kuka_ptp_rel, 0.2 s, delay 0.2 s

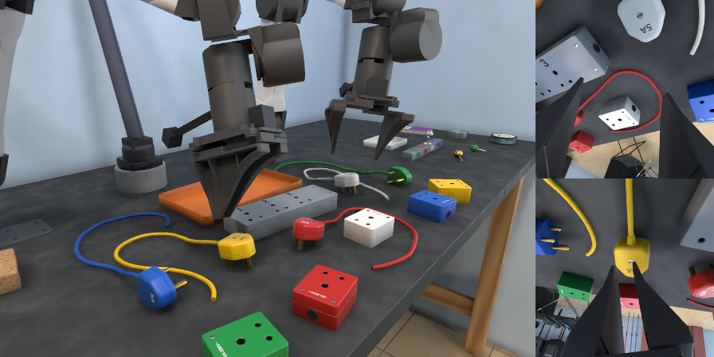R joints 45 21 91 59 111 30, 346 -73 71, 36 -16 -92, -18 96 -23, 16. L joints 12 13 95 67 76 -37, 367 220 97, 4 -25 -97, 77 63 -13, 75. Camera 687 -348 259, -65 69 -32, 73 68 0

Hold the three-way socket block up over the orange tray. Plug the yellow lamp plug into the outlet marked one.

R: PTP_REL {A1 -2.62, A2 -0.44, A3 -0.04, A4 -0.23, A5 -4.78, A6 -1.70}
L: PTP_REL {A1 2.65, A2 -1.65, A3 2.82, A4 -1.52, A5 -2.64, A6 -8.38}
